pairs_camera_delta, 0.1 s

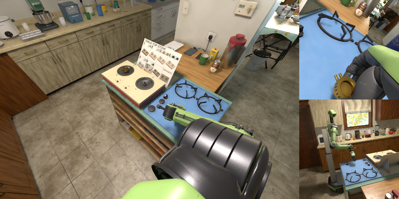R 178 107 832, 5 58 81, 70 -60 39, 35, tips 14 21 124, 24 71 126, 6 70 125, -10 43 56. Base. Head -45 50. Camera 1632, 0 -64 -77

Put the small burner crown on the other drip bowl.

position x=-7 y=-25 z=+4 rotation rx=+1.0 ry=+5.5 rz=+6.5 grip=-14 thumb thumb_x=+5 thumb_y=+37 thumb_z=-13 index index_x=-3 index_y=-20 index_z=-6 middle middle_x=+0 middle_y=-17 middle_z=-6 ring ring_x=+0 ring_y=+0 ring_z=+0 | base forward=+0 left=+0 turn_left=+0.0
